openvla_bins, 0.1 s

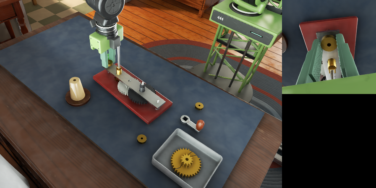R -117 -108 833, -5 68 73, 59 -57 57, 26. Camera 606, 5 -69 -73

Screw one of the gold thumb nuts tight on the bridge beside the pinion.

128 128 128 126 149 150 53
